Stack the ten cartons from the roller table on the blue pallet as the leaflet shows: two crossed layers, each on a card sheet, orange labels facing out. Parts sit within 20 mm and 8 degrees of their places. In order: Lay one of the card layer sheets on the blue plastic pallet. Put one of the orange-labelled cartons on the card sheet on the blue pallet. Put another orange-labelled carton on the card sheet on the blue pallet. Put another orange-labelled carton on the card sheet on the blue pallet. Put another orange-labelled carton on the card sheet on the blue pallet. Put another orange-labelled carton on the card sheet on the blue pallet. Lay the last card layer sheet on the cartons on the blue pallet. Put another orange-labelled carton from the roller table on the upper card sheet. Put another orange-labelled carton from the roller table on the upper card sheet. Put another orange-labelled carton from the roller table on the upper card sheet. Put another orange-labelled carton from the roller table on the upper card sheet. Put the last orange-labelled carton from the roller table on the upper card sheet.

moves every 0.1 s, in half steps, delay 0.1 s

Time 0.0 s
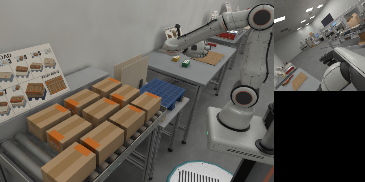C531 R598597568518530594598491484136t521485675i530648677m506649678r482650673l460647646e630531467

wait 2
Ri501500500m501500500r500485502l500497502
Ri503500500m502500500r501441491l502469509
Rm503500500r502416458l509424494
Ri503501500r503430424l510414454
Rr502468435l506445436
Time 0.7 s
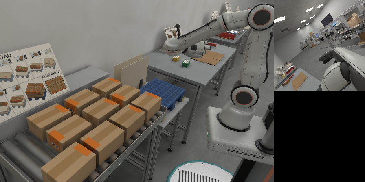C531 R598597568518530594598492484136t521485675i533649677m508649678r484562630l468569638e630531467

Rl501486451
Rr501500492l501501482
Rr501500497l501500496
Ri500501500l501500497 B503502495
Rl501500497 B512507482
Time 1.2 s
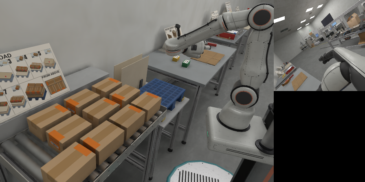C531 R599597568518530594598492483136t521484675i534648677m509649678r486557595l470554589e630531467

Rl501500497 B524514465
Rl500500498 B534520451
B541524441
R497500499l500501499 B545525434
Rl500501499 B544524435
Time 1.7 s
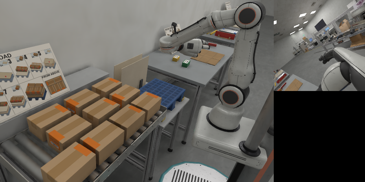C531 R600597572536530589593492465136t521484675i534649677m509649678r486557594l470555586e611531467

B540522441
B533519451
B523513465
B511507482
hold
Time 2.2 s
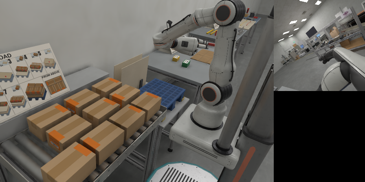C531 R601598575549530582587491451136t521484675i534649677m509649678r486557594l469555585e596531469

hold
hold
hold
hold
hold
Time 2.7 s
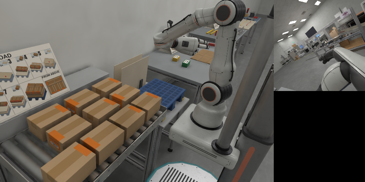C531 R602597575549530582587491451136t521484675i534649677m509649678r486557594l469555585e597531469

R496490501500494500500t500501500i500496501m500499500
R491480505500484500500t500506501i500490501m500493500
R481476512497476499500t500511501i500486501m500488500
R471480520494470496500t500515501i500488500m500488500
R461486529493466492500t500513500i500489500m500488500
R457494535492466488500t500512500i500489500m500488500
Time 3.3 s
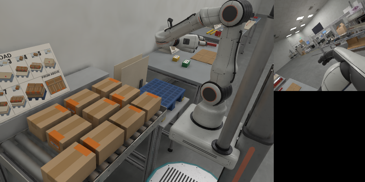C531 R595593580533531589594488469115t522498677i534632678m509636678r486557594l469555585e602530462

R455500537489466487500t500513500i500489500m500488500
R454504540488466487500t500514500i500489500m500488500
R455506542488466487500t500512500i500489500m500488500
R455508542488466487500t500510500i500488500m500488500
R453510544487466485500t500509500i500488500m500488500
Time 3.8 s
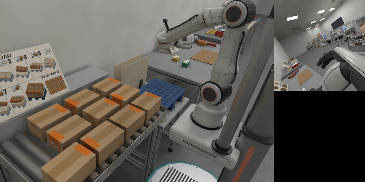C531 R582594591509539592597475501077t522518677i534615678m509617678r486557594l469555585e603530461

R453512544489468485500t500509500i500488500m500488500
R454512546488468483500t500509500i500487500m500488500
R452514547486468483500t500509500i500493500m500488500
R454514546486468483500t500509500i500494500m500495500
R456514546486468483500t500509500i500497500m500495500
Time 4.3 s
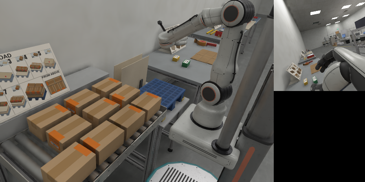C531 R567599604489550586587464533045t522531677i534597678m509598678r486557594l469555585e601530464

R457514543488468483500t500505499i499494499m500496499r500501499l501500499
R456516541489468485500t499500500i500499500m500498500r500501500l501500500
R458516539488468483500t500502500i500498500m500499500
R459518536488468483500t501511498i500495499m500495499r499500497l500500498
R460516532489468485500t500501500i500501500m501500500r499500500l499500500
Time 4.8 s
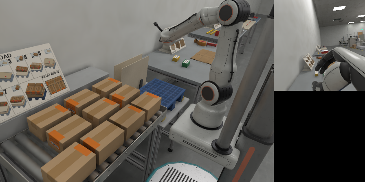C531 R554605615474563573567457561034t521538676i534593678m509594678r486557594l470555585e599530469

R462518531488468483500t500498500m500501500l500500501
R462518527490468482500l500500501
R464518524490470482500l501500500
R467518521491470484500
R466518519491468484500
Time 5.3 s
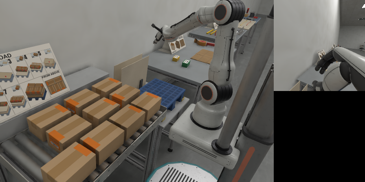C531 R543611622466575556538457581034t522539676i534594678m509594678r486557594l470556585e597531475

R468520517490468482500
R469520514490470482500
R468520512491470484500
R470520510493468483500
R468520506493468483500
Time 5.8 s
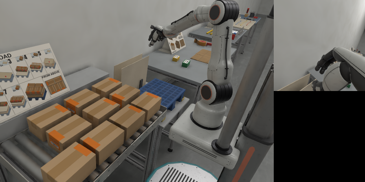C531 R534618625465586538505462592034t522539676i534594678m509594678r486557594l470556585e595534484

R470520505493468483500
R470520505493468483500
R468520504493468483500
R467520502493470483500
R469522502493468483500
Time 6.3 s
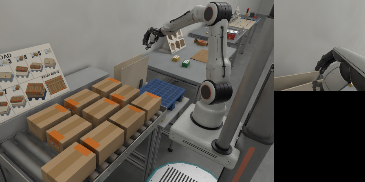C531 R526626625471594520471471591034t522539676i534594678m509594678r486557594l470556585e592538494

R470526503495468483500
R470528505495468483500
R470530503495468483500
R470532503495468485500
R468534504495468485500
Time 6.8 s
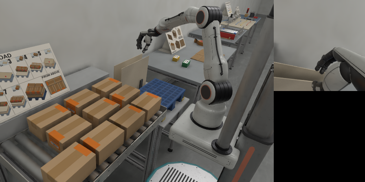C531 R518634626484598507441484579034t522539676i534594678m509594678r486557594l470556585e587545506

R468536506495468485500
R469540508497470484500
R473540509498474486500
R483532505499480490500
R490522503500486494500
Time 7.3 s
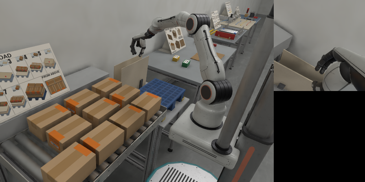C531 R511645627498600500420498560034t522539676i534594678m509594678r486557594l470556585e580557518

R496510501499492498500
R499502498500498500500
R501498497
hold
hold
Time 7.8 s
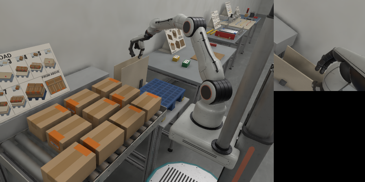C531 R510648628500600500417500556034t522539676i534594678m509594678r486557594l470556585e579559520

hold
R501496497
R501494497
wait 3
R507516496
R513534494500502500500
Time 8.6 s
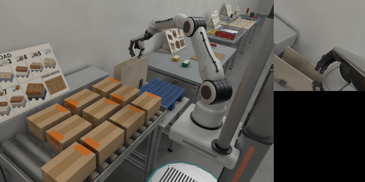C531 R510647628500600500417500556034t522539676i534594678m509594678r486557594l470556585e580558520

R515550495
R511552496500502500500
R505548496
R501536497
R501518497
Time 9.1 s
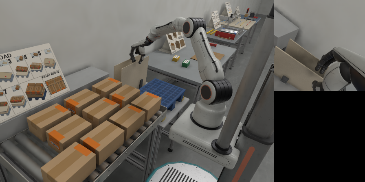C531 R512661627500600499418500557034t522539676i534594678m509594678r486557594l470556585e579561522

hold
hold
hold
hold
R501500497t500504500i500495500m500496500
hold
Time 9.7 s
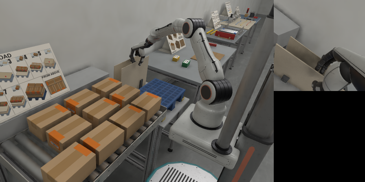C531 R512662627500600500418500557033t522539676i534593678m509594678r486557594l470556585e579561522

Ri500495500m500496500
Rt500503500i500495500m500496500
Ri500495500m500496500
Rt500503501i500494500m500496500
Rt499503501i500494500m500495500
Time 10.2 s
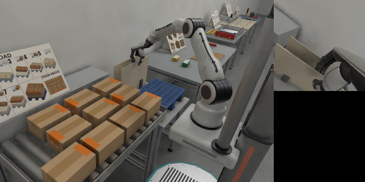C531 R513662627500600500418500557020t522544676i534584678m509587678r486557594l470556585e579561522

Rt499504500i500494500m500496500
Rt500506500i500494500m500495500
Rt500506499i500499499m500495500
Rt500505500m500495500
Rt500505500m500499500
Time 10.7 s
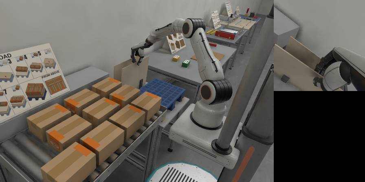C531 R512662627500600500418500557007t521552676i534580678m509580678r486557594l470556585e579561522

R501498497m500501500
Rt500505500i500501500
Rt500505500
Rt500502499i499499500m500498499
Rt501511496i499494498m500493497r500500497l500500498
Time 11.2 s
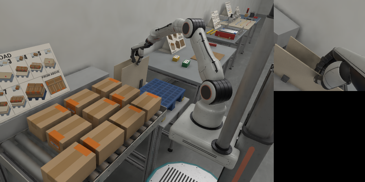C531 R512662627500600500418500557002t522558676i534581678m509581678r486557594l470556585e579561522

Rt502522491i498488496m499488494r500500496l501500496
Rt503529487i497486494m499485492r500500496
Rr500500496l501501496
Ri497486495r500500496l501501496
Rr500501496
R501494497m499485493r500501496l500501497
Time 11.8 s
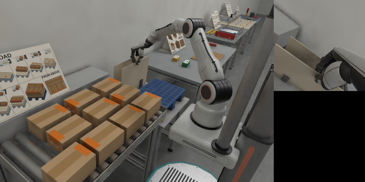C531 R512663627500600500418500557000t521560675i533579677m509579677r486557587l470557578e579561522

R501486497r500501496l500501497
R501472497
R501456497r500501497l500501497
R501430497
R501410497r500502498l500501498
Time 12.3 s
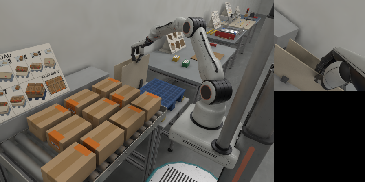C531 R513656627500600500418500557000t521560675i533579677m509579677r486558582l469558574e580558520

R503396497
R512400490503500501500r499502498l500501499
R534416474507500510500
R556438459510498518500
R575472447512498519500
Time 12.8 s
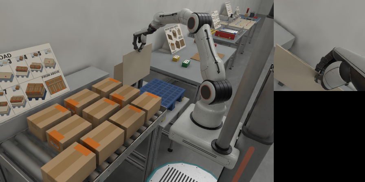C531 R517631624495600504418493557000t522560675i533579678m509579677r486560579l468560572e588546508

R582498440512500519500
R589512436511500520500
R591514435511500520500
R591516435512498519500
R591520435513498521500
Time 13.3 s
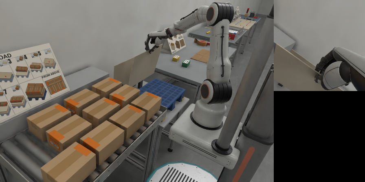C531 R539630609476595518422470554000t522560675i533579678m509579677r485560579l468560572e601535488

R589526438511498522500
R589532438511500522500
R584532442511500520500
R577530446510498518500
R560526458507498515500t503526489i497485494m499486493r500501500
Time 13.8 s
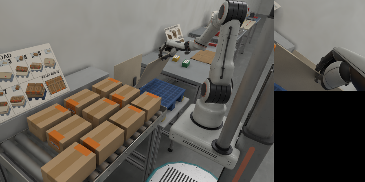C531 R561636593458585531430448549000t522560675i533579678m509579677r485560579l468560572e608532481

R541520472505498509500
R520510485501498504500
R506504494
hold
hold
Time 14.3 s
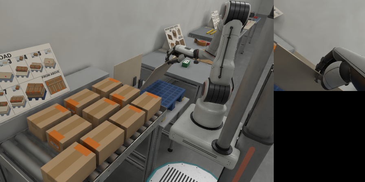C531 R569639588452581534433441546000t522560675i533579678m508579677r486561580l468560572e610533483

hold
hold
R499500498
R499502498
hold
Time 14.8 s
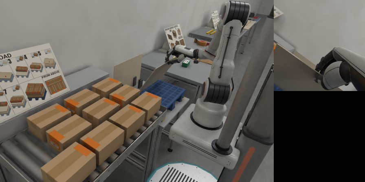C531 R569639588452581533433442546000t522560675i533579678m508579677r486561580l468560572e610533483

hold
hold
R506518494504498507500
R517540488509498514500
R537566478512498517500
R550578467513496521500
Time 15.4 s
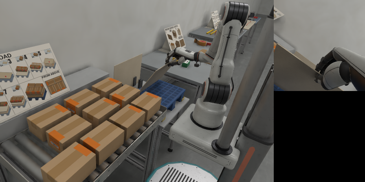C531 R571645586447577536436436543000t522560675i533579678m508579677r486561580l468560572e614537493

R559584460514498523500
R562584459514500523500
R557584461513498521500
R550582465512498519500
R542584468512498517500
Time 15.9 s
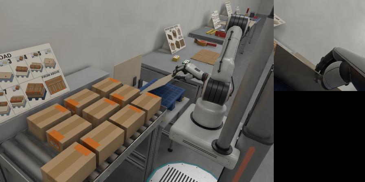C531 R586665576432558545451419532000t522560675i533579678m508579677r486561580l468560572e636558517

R539590471509500516500
R534594476509500514500
R529596480507498510500
R524594484505498509500
R515580489502500506500
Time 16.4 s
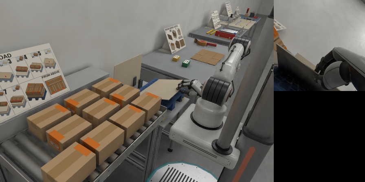C531 R595689570425543550464410522000t522559676i533579677m508578677r486561580l468560572e654591528

R508564493t502527488m500488494
R503548497499500498500
R501536497
R501520497
hold
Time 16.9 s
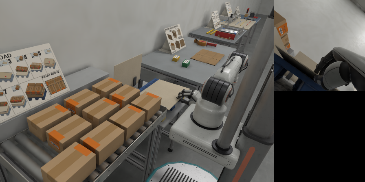C531 R597703568423539551467408521000t522557676i533578677m509578677r486561580l468560572e657605530

Rt501530487i498487495m499489495
hold
Rt501520493i498492497m499493497
R500496500495500491500t500505498i499498499m500498499
R501494497489502485500t500499500i499501500m500501500
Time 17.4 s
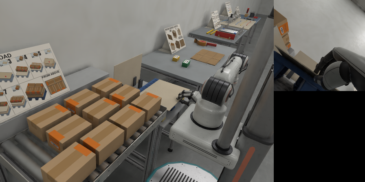C531 R597704568424540551466408522000t522556677i533578677m509578677r486561580l468560572e657603529

R503490495484502476500t500499500i500502500m500502500
R501488496480502471500t500500499i500502500m500503500
R498484501480502469500t500500499i500503500m500503500
R489480506478502469500t500494499i500507500m500507500r500499502l500499502
R479474513477500467500t500487499i500515500m500515501r500500505l502496504
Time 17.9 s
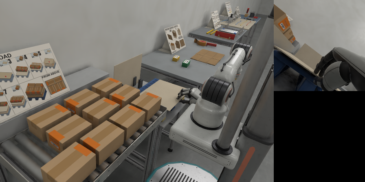C531 R598702568437564544448423536009t521551677i533581677m509582677r486561580l468560572e652581525

R472470517479500467500t500479499i500521500m500519501r500498505l501498505
R468470519480500471500t500475499i501519501m500518501r500497509l501498508
R466474519483500474500t500473498i501517501m500516500
R465482522488500481500t500477498i500515500m500516500r500499507l501499506
R463488522491500486500t500482499i500516500m500516500r500500503
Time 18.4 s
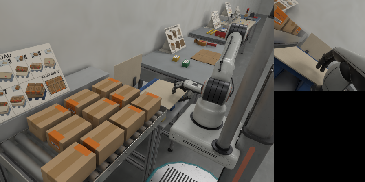C531 R591697572457585529430448549069t522518675i534609678m509608678r486557590l469556582e632558519

R464494524495500491500t500486500i500517500m500517500r500500503
R466498524498500494500t500487501i500517500m500517500l500500501
R467500523498502494500t500487501i500517500m500517500
R467500521496502495500t500488501i500512501m500517500
R468498519496500495500t500492501i500508501m500512500
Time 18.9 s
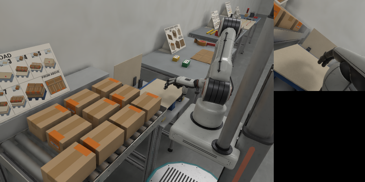C531 R582697579464590525426457552121t521494675i534637678m509636678r486557594l469556584e622555519

R474498517i500506500
R486498509
R496498501502500499500
Rt500506502
Rt500507502
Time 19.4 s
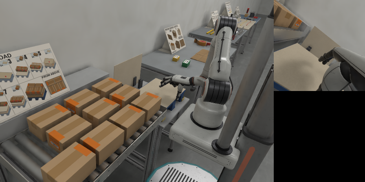C531 R578697581467591523425460552136t522484675i534645678m509645678r486557594l469556585e619554519

R499494498
R501476497t500508502
R503454495501502502500t500508502
R499434492498506501500t500503501
R492424501494512500500t500497500
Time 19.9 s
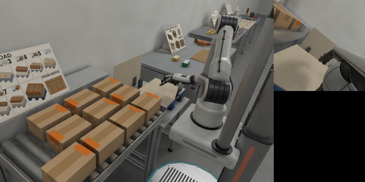C531 R579690581467591523426459553131t522493677i534645678m509645678r486557594l469556585e617548511

R474428531492522501500t500496499
R461436556489528504500
R451444558485530507500
R449450546485532507500
R446456534484532509500
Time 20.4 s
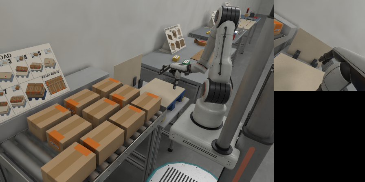C531 R570673592469593520442465573135t521488676i534645678m509645678r486557594l469556585e607539499

R443460527485532511500
R444464522483532514500
R443466520484530516500
R442468516484530516500
R440470511484530516500
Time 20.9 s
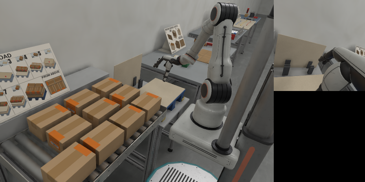C531 R555664599463592514470474592135t521488676i534645678m509645678r486557594l469556585e600536492

R441472506484528516500
R442474504482528516500
R442476497482528516500
R439476494482528516500
R440478490482526516500
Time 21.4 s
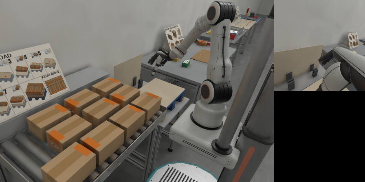C531 R538657599453588509500489599135t521488676i534645678m509645678r486557594l469556585e595535488

R441480485480526517500
R442480483480526517500
R443482480480524517500
R445486473481522514500
R447488471481522514500
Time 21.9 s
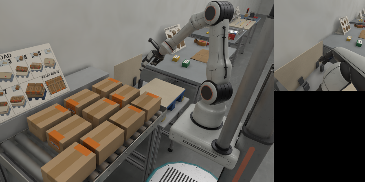C531 R521652595442581506525510596135t521488676i534645678m509645678r486557594l469556585e591534485

R445488465481524514500
R441488460480524515500
R441488454475524514500
R441490447473524515500
R442490443475522512500
